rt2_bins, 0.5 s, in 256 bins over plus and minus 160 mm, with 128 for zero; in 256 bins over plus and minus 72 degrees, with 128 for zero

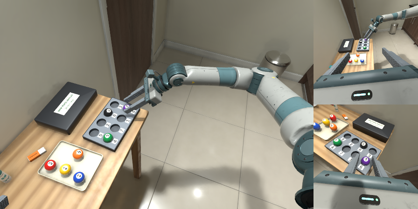R 641 -424 53, 68 33 -66, 44 -90 0, 50. L 590 48 289, 10 -88 -46, -99 -12 0, 128. Camera 372 37 710, 18 -61 -77, -94 -35 6

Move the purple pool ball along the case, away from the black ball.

0 128 128 123 128 128 128 156 128 128 128 128 128 128 0
